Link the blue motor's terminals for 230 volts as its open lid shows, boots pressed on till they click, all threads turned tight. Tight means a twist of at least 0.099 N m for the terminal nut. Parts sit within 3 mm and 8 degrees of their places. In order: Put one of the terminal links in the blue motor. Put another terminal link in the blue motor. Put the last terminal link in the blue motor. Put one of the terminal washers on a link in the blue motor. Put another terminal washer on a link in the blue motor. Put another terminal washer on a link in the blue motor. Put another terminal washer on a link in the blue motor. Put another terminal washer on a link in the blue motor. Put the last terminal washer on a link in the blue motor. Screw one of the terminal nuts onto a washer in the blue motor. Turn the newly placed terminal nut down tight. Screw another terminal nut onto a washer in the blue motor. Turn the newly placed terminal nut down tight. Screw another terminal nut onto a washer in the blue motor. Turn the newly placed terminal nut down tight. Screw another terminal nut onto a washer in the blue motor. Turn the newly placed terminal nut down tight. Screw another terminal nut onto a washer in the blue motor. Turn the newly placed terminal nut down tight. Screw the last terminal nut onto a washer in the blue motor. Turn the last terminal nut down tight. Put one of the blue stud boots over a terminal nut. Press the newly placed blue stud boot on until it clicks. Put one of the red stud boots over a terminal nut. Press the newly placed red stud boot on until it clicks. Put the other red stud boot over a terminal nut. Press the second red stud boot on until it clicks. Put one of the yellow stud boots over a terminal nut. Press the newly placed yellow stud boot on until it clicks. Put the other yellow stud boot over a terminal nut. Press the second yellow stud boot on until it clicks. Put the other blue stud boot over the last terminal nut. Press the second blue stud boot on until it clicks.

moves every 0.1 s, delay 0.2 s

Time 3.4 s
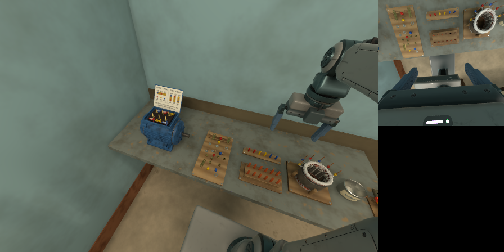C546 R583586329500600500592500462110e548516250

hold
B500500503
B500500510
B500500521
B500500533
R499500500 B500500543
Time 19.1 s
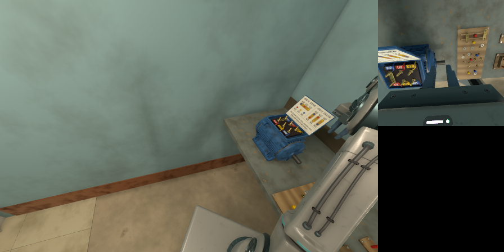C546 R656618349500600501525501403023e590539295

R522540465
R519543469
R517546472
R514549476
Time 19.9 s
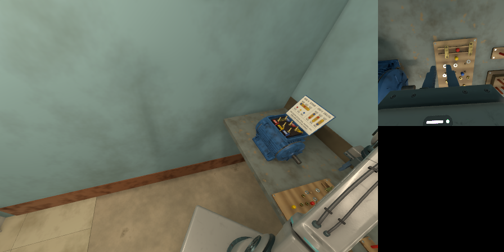C546 R672654324500600500525500403023e606549293

R503540496
R501529498
R500519499
R500509500
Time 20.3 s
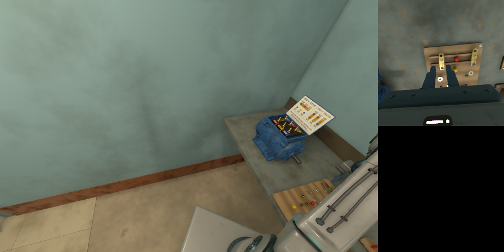C546 R674672321500600500525500403023e613558295

R500503500
hold
hold
R499505500
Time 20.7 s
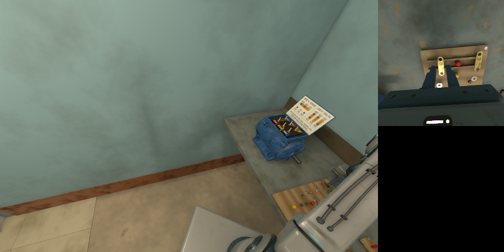C546 R674676321500600500525500403023e613559295

R499510500
R499511500
R499508500
R499504500
hold
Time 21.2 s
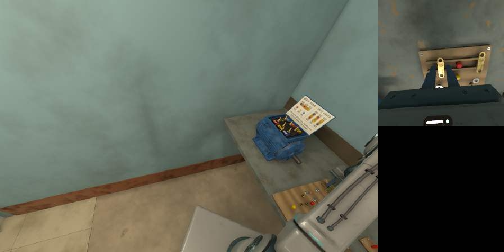C546 R674679321500600500525500403023e614561296

hold
R500500500500500500477
hold
hold
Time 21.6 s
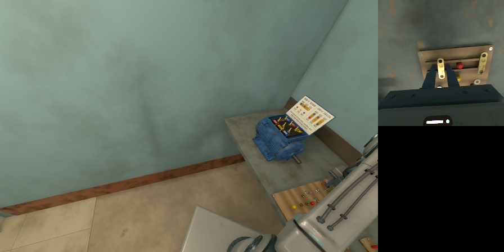C546 R673680321500600500524500403022e615561296

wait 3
R500493500
R500484500
R499470502
R498459503
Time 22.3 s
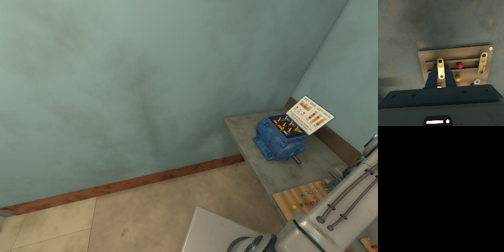C546 R673678321500600500524500403015e613560295

R496450507
R493446510
R490446515
R487447519
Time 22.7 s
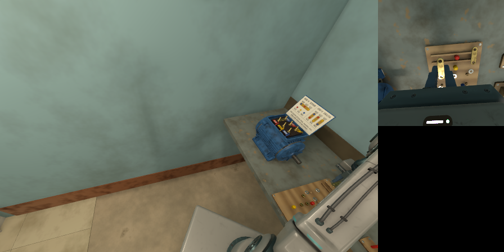C546 R672661323500600501524501403015e606550293

R485450524
R482453528
R479458532
R477463536
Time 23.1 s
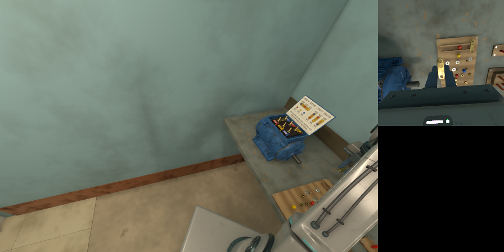C546 R667640331500600501524500403015e597542293

R474468539
R473472542
R471477544
R470483545
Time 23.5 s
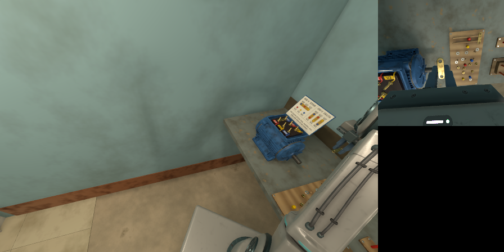C546 R656625346500600500524500403015e589539296

R469490546
R468495547
R469502547
R470508546
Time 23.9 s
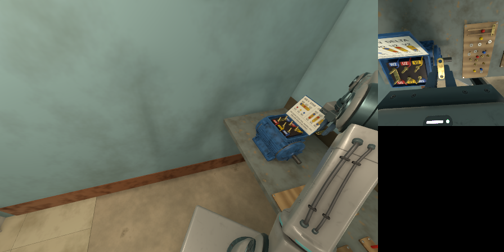C546 R644618365500600500524500403015e584542304

R474514539500500499500
R479516531
R486515520
R492513512
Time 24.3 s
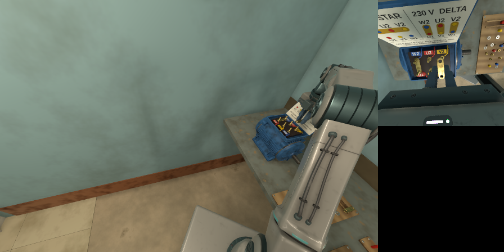C546 R632622382501600500524500403015e581549313

R497508505
hold
hold
hold
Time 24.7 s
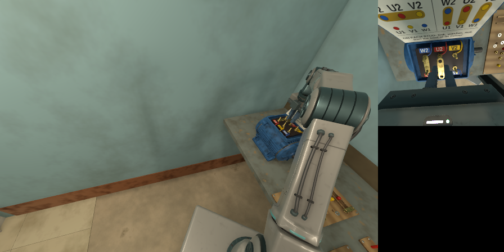C546 R629626387501600500524500403015e580551315

hold
R500500500
R500502500
R500504500
R500506500
R500505500
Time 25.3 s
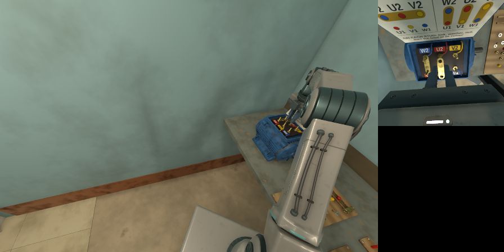C546 R629627387501600500524500403015e581551315

R500505500
R500505500
R500505500
R500505500
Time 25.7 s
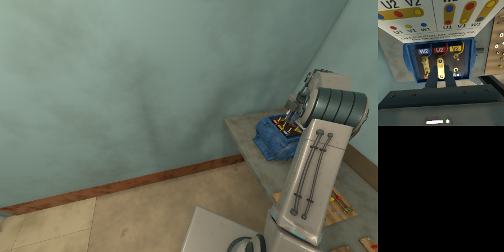C546 R629629387501600500524500403015e581551316

R500505499
R500506499
R500505500
R500505500
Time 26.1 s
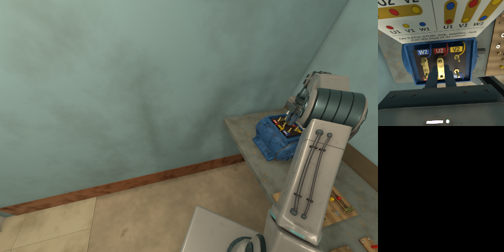C546 R629631387501600500524500403015e581552316

R500505500
R500505500
R500505500
R500505500
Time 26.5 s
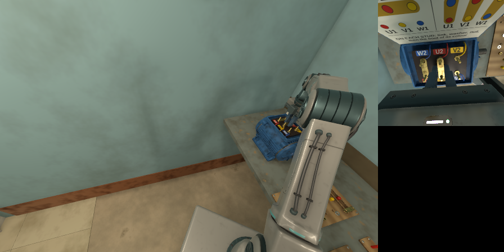C546 R629634387501600500524500403015e581552317

hold
hold
R500501500500500500510
R500501500500500500508
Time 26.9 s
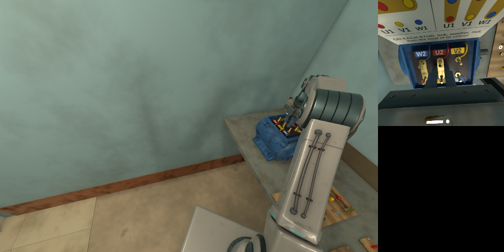C546 R629635387501600500524500403015e581553317

hold
hold
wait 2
R500493500
R500484499
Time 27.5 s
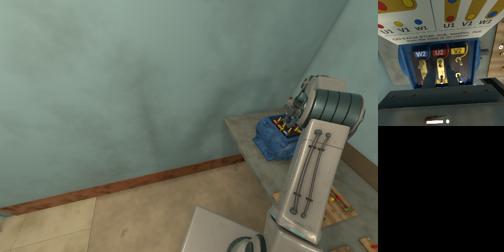C546 R629635387501600500524500403023e581553317

R502473496
R506468491
R514470477
R521476463
